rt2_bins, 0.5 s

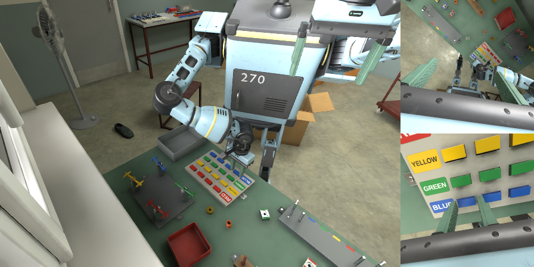R 289 -43 795, 0 -1 -100, -51 -86 1, 38. L 474 98 1338, -1 0 -100, 0 -100 0, 110. Base. Camera 921 -23 1509, -74 -22 -64, -29 96 1

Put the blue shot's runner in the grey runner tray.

0 149 57 159 128 127 128 59 128 128 128 128 128 128 0 128 128 128
